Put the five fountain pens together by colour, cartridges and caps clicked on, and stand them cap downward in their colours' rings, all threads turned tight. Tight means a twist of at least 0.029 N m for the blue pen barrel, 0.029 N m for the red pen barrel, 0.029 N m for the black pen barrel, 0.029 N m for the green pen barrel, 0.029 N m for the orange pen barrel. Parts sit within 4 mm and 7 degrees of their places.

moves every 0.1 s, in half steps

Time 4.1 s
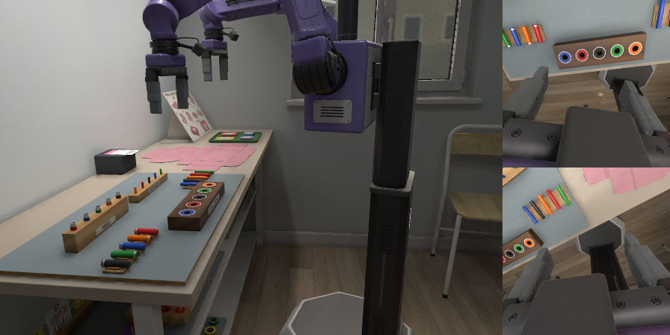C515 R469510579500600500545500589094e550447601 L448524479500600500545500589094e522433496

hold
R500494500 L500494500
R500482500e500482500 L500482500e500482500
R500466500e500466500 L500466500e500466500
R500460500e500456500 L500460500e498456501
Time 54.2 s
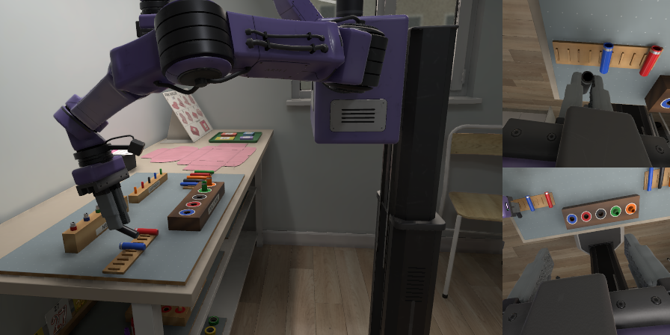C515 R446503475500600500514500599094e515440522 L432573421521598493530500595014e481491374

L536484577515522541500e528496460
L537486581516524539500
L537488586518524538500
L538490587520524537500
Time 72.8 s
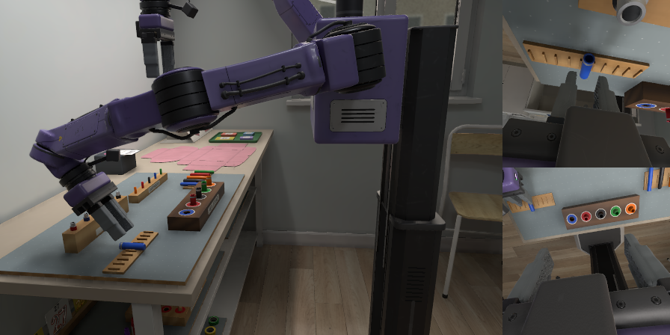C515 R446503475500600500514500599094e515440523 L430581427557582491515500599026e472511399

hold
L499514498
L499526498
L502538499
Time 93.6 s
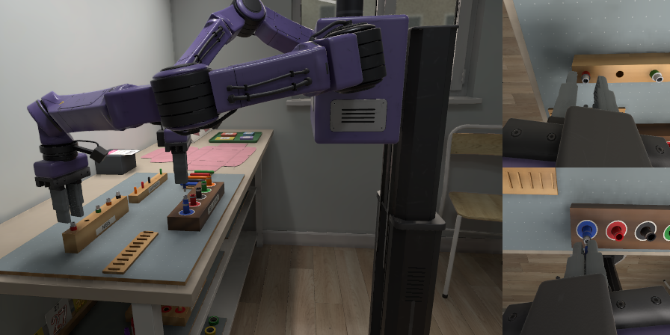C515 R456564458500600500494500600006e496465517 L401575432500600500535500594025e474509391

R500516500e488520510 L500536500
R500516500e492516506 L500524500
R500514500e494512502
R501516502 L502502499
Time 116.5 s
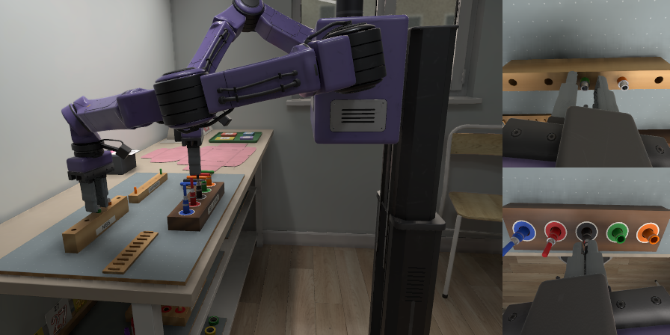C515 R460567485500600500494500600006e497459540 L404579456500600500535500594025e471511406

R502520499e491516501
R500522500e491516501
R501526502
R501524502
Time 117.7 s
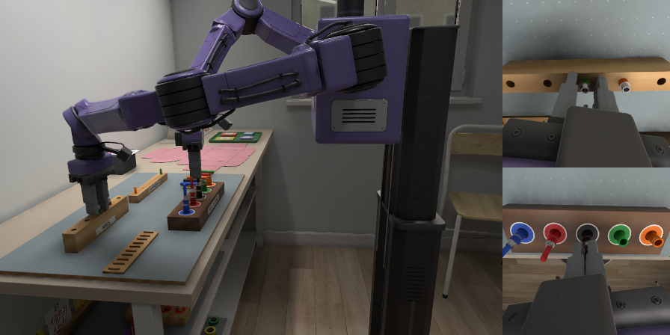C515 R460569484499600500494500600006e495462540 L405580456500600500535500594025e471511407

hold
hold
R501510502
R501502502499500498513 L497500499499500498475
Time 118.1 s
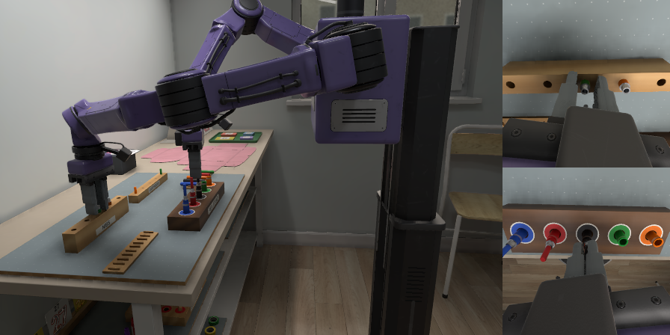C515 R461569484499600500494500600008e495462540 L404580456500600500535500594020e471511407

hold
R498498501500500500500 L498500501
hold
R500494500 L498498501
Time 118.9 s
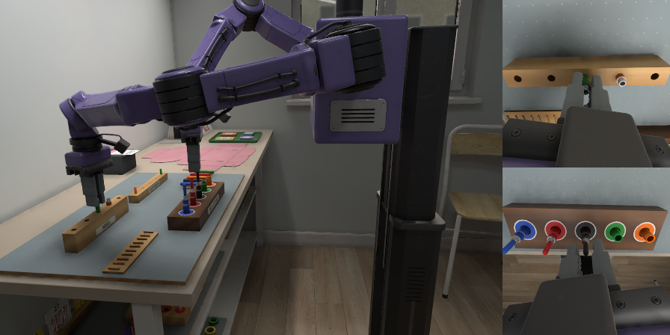C515 R459563486500600500494500600019e497459541 L404574456500600500535500594012e471510407

R454464579 L517426511
R441482599e507514569 L535426525500500500500
R432496612e504524572 L561438546
R430504616e502532568 L584454562
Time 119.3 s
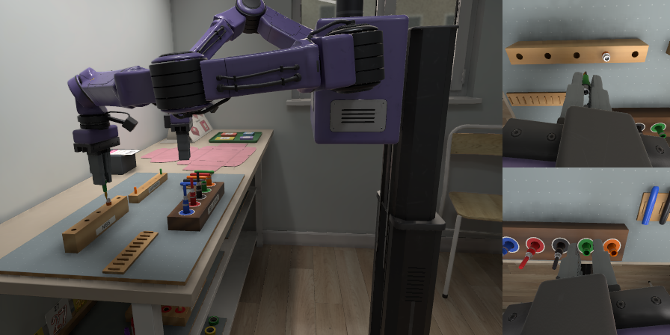C515 R450560502500600500494500600019e499460552 L410562461499600500535500594012e470504403

R430506616e501532559 L603470573
R432508615e501536552 L608480577e501490494
R431510613e499538546 L612488579e498492504
R431512613 L612492579e497494517
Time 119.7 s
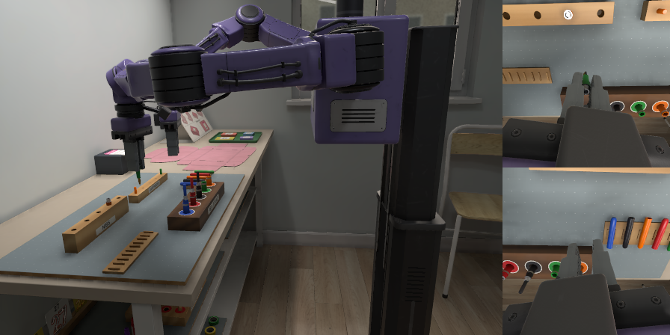C515 R438561521500600500494500600019e499465562 L428559473499600500535500594012e470502401

R431514613 L612494579e497492521
R431516613 L612496579
R432524612 L613498581
R435532608 L611502580e496492548
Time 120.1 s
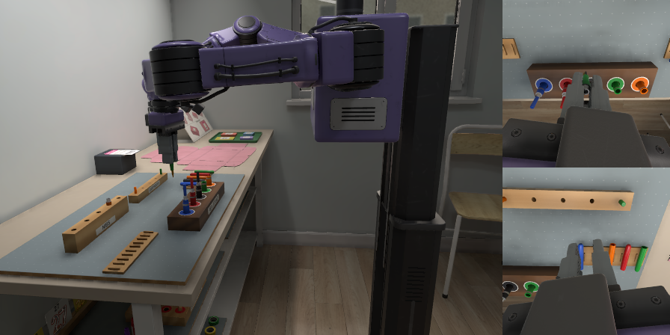C515 R427564540500600500494500600019e498473567 L446558487500600500535501594012e470500405

R441550599 L609508579e497496550
R448566585 L601516573e499504556
R464572555 L573530552e500514540
R482564527 L541538530
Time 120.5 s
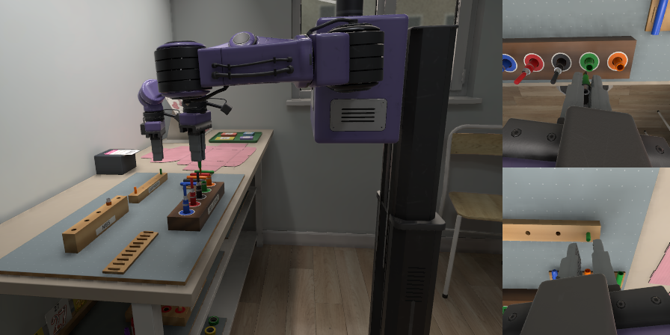C515 R419574553501600500494500600019e495485566 L462561498500600499535501594012e469500414

R494542506 L517534511
hold
hold
L500500500501500502500
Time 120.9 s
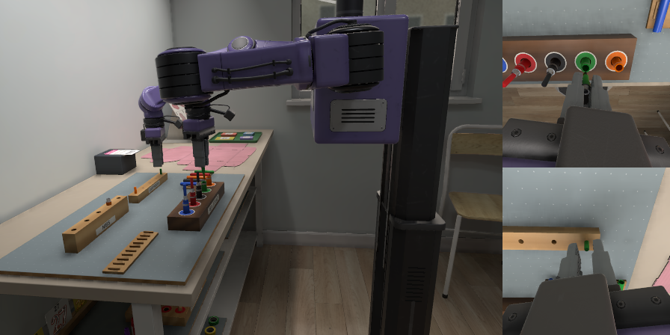C515 R418578554500600500494500600019e494488566 L463565499500600500535500594012e469502415

hold
hold
R499500498
hold
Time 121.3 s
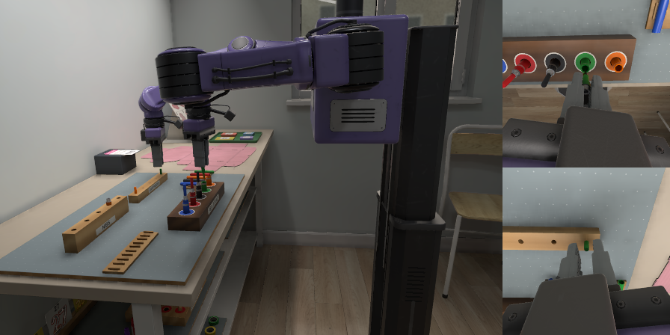C515 R418578554500600500494500600019e494488566 L463565499500600500535500594012e469502415

L502498499
L503498498
hold
hold
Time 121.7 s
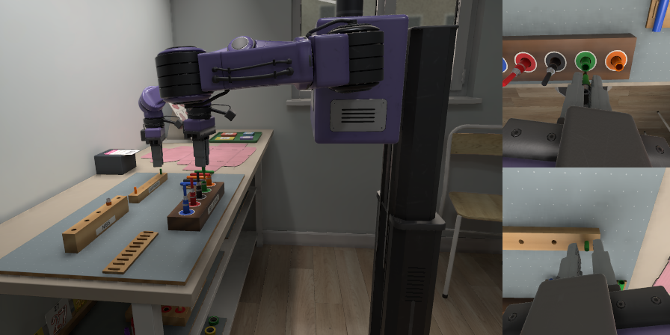C515 R418578553500600500494500600019e494488566 L463565498500600500535500594012e469502415

hold
R502512499 L499510498
R502526499 L499520498
R502536499 L499536498
R502536499 L500544500e503526501
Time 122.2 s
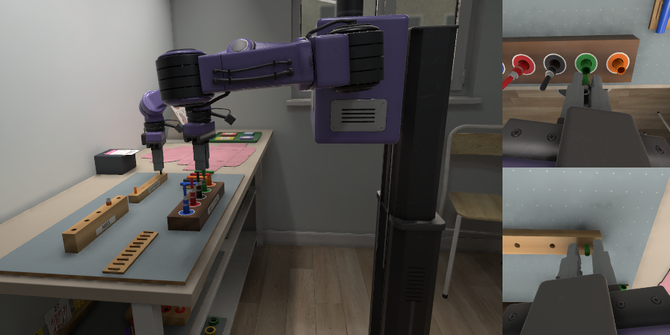C515 R419582553500600500494500600019e493490565 L463568498500600500535500594012e469503415

R500524500 L500548500e504532502
L502548499e504532502
L502540499e504526502
L502534499
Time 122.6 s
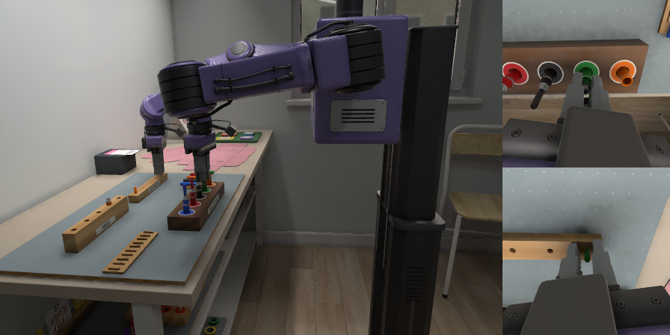C515 R419585553500600500494500600019e493492564 L463576498500600500535500594012e470508415

L500520500
L500512500
hold
hold
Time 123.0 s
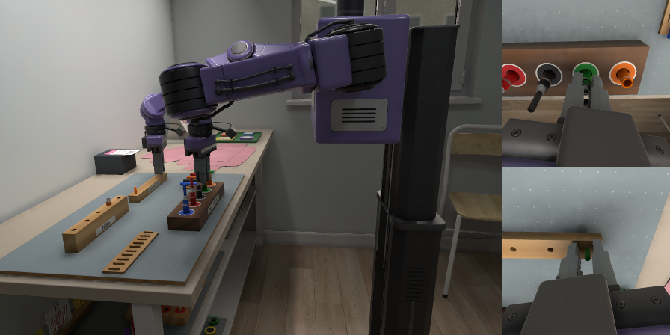C515 R419584553500600500494500600019e493492564 L463576498499600500535500594012e470509415

L502506499
R499500498500500500481 L502500499499500498513
hold
hold
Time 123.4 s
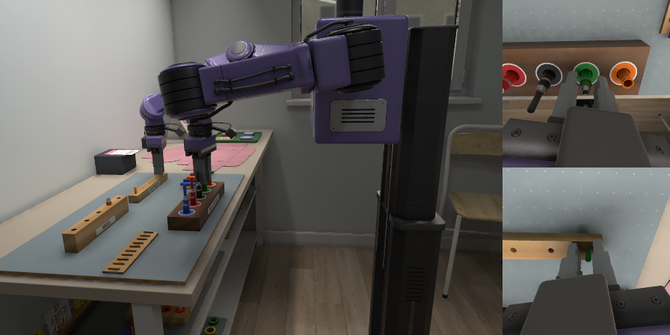C515 R419585553500600500494500600019e493492564 L463577498500600500535500594025e470509416

hold
hold
L500498500
hold
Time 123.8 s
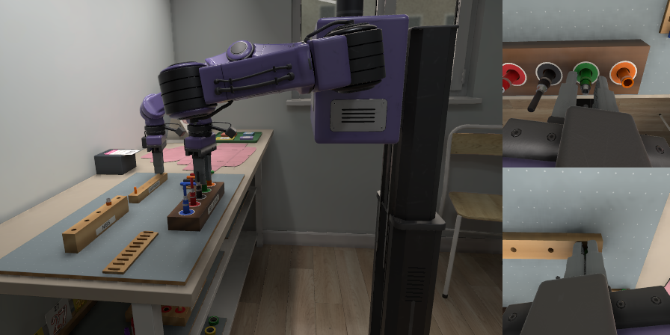C515 R419584553500600500494500600006e493492564 L463576498500600500535500594025e470508416

hold
R500498500 L500496500
R500480500 L500480500
R502458499 L496460498
R504430492 L476446485e496474486
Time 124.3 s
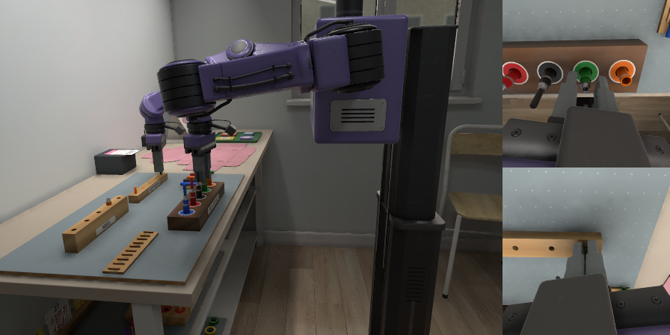C515 R418582553500600500494500600006e493490565 L463574498500600500535500594025e470507415

R514414481 L447444470e497478473
R535410458e526430521 L417458454e501488466
R554418433 L396474444e500494464
R571436412 L384490437e500502471
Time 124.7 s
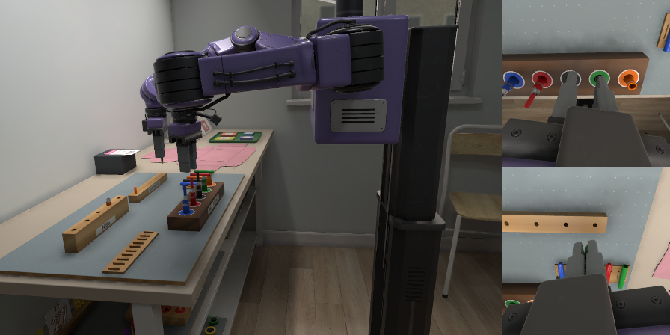C515 R423568548499600500494500600006e497479568 L452566492500600500535500594025e470504410

R580452399 L382496437e502506474
R585468393 L380500435e502506482
R589476391 L379500436e502506492
R589482391 L379504436e501508502
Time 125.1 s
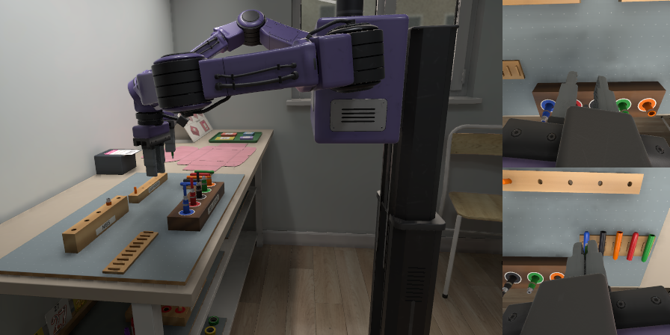C515 R436561531499600501494499600006e501467567 L432566482500600500535500594025e470505407

R590486390 L380506438e500508514
R589488391 L383514438e500510526
R588492389 L392522442e502512535
R587498392 L422536458e501518538
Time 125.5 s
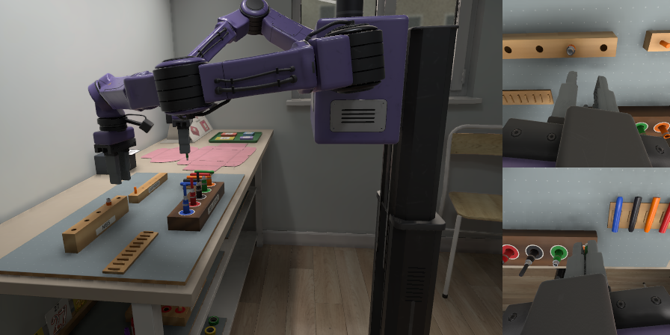C515 R451559513499600501494499600006e503459561 L412567471501600500535500594025e470506411

R583508397 L455544475
R562524423 L483536492
R538536456
R515532483
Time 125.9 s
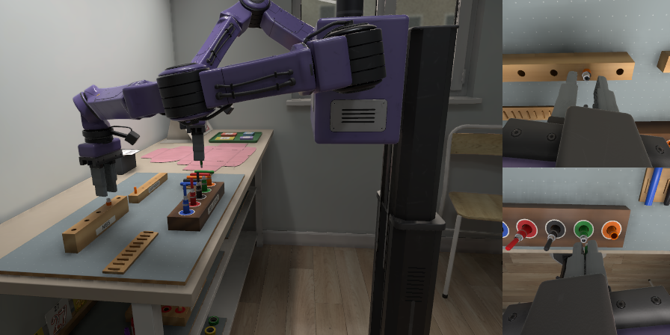C515 R462561499500600501494499600006e502456552 L406573468500600500535500594025e470509414

R505520497 L499502503
hold
hold
hold
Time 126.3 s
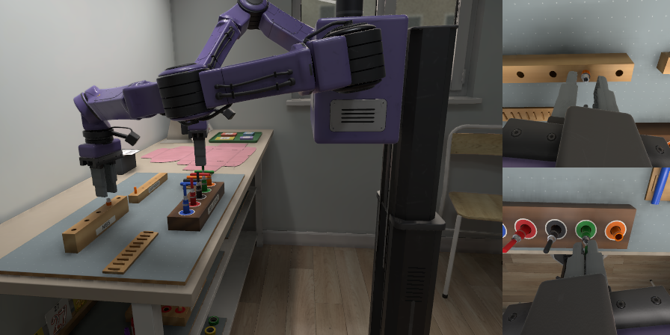C515 R462564498500600500494500600006e501457551 L406573468500600500535500594025e470509414

hold
hold
R500506500 L500514500
R501512497 L500526500
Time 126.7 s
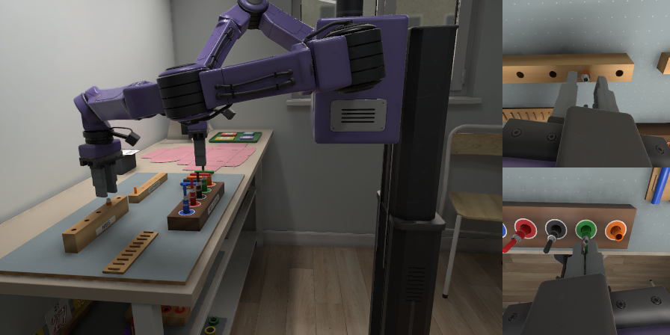C515 R462564498500600500494500600006e501457551 L406574468500600500535500594025e470509415

R501516497 L500538500
R501516497 L500536500
R500518500 L500526500
R500520500
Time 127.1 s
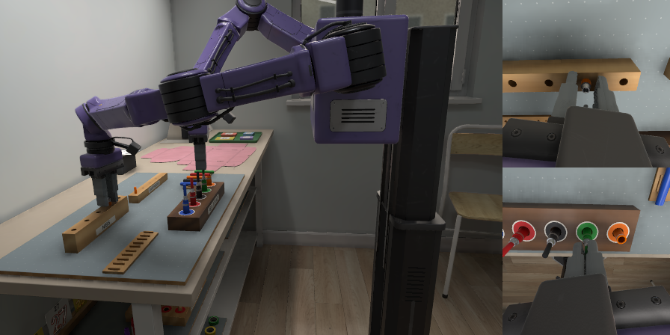C515 R462567498500600500494500600006e500458550 L406580468500600500535500594025e471511416

R500522500
R500526500e490516499
R500524500
hold
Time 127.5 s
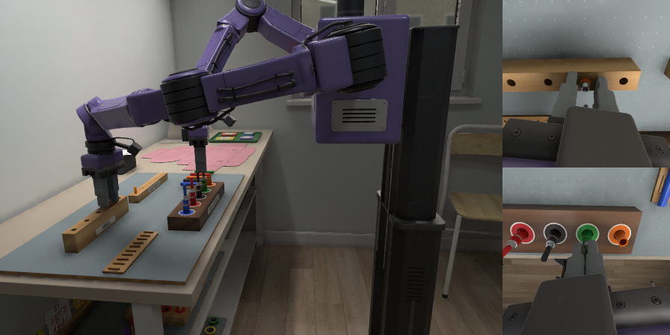C515 R462569498499600500494500600006e499459550 L407580468500600500535500594025e471511416

R501516502
hold
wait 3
L494502502
hold
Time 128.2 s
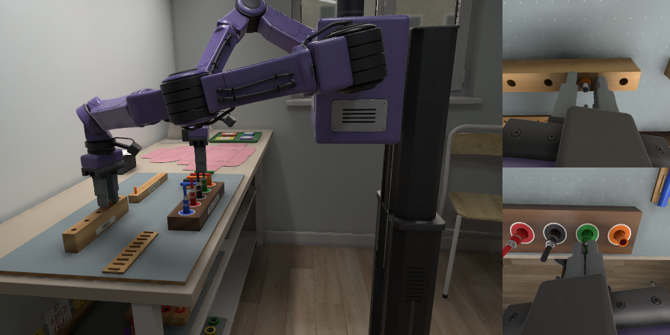C515 R463569498499600500494500600006e499459550 L406580468500600500535500594025e471511416

hold
hold
L498502501
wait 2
R501508502
R501502502499500498513 L498502501500500500475
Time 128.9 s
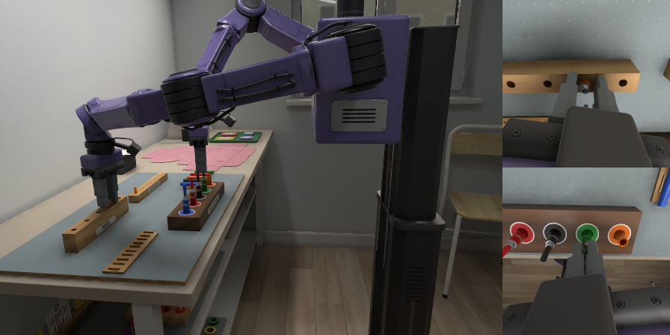C515 R463569498499600500494500600006e499459550 L406580469500600500535500594025e471511417

hold
R500502500
L500500500
R500494500 L500496500
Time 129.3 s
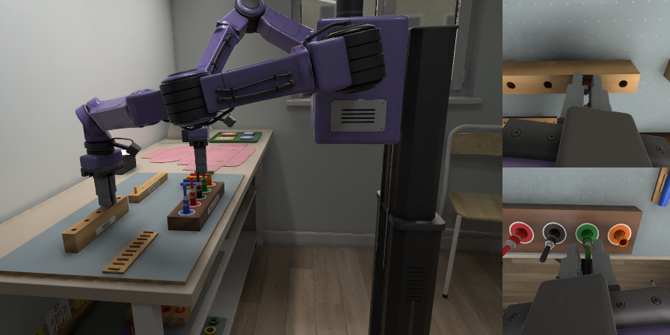C515 R463569498500600500494500600019e499459550 L406580469500600500535500594012e471511417

R500478500 L500480500
R495458503 L500462500
R482444519501500502500 L500444500e495480489
R464444540501500504500 L504432502e493478490
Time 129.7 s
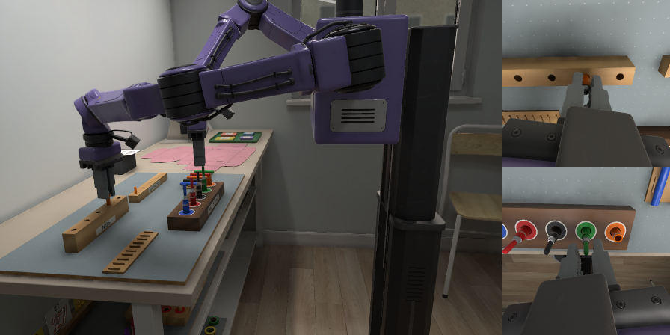C515 R461563499500600500494500600019e501457552 L406574469500600500535500594012e470509415

R440464569 L518426512
R420486586501500504500e505524554 L534426526
R406506593501500504500 L562438547
R396512590 L585454564
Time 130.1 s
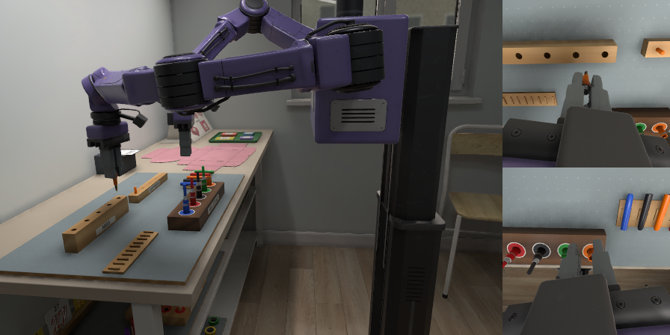C515 R448560513497600500494500600019e502459560 L412562473499600500535500594012e470504412

R390514580501500504500 L603470576e498484497
R384514572501500504500 L609480579e499490506
R379518561499500506500 L612488579
R377528550500500507500e458578480 L611494580
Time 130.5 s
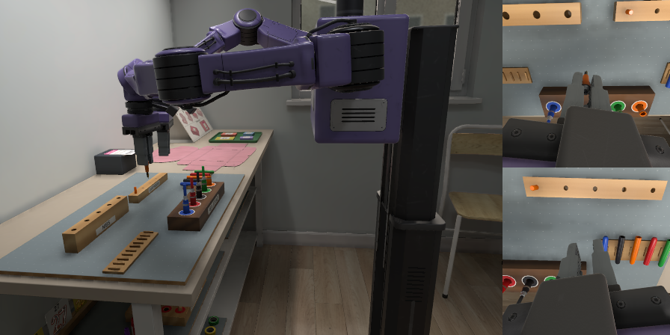C515 R429562525495600499494500600019e498468562 L430559486499600500535500594012e469502411

R391552538500500507500 L612496582
R413576528 L612496582e500488543
R446584516502500506500 L612498582e503494548
R473574506 L611500580e504496557
